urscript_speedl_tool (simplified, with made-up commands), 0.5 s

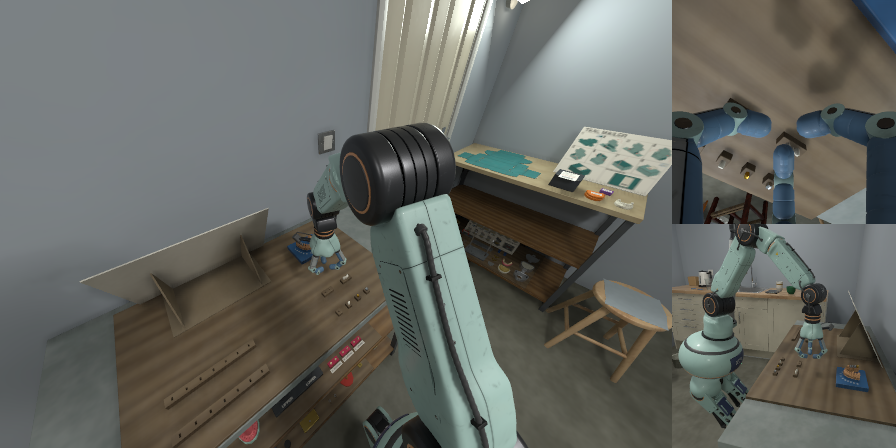R -34 574 503, 0 100 0, 67 0 75, 24, tips 0 -20 133, 17 10 132, -18 10 133. Base. Camera 650, 0 61 79, 100 0 0

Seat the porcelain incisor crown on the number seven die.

speedl(in_tool([-0.215, -0.048, 0.050, 0.00, 0.00, -1.58]), a=5)
rq_move(212)
set_thumb([0.000, 0.000, 0.000])
set_index([0.000, 0.000, 0.000])
set_middle([0.000, 0.000, 0.000])
set_base([0.000, 0.000, 0.000])
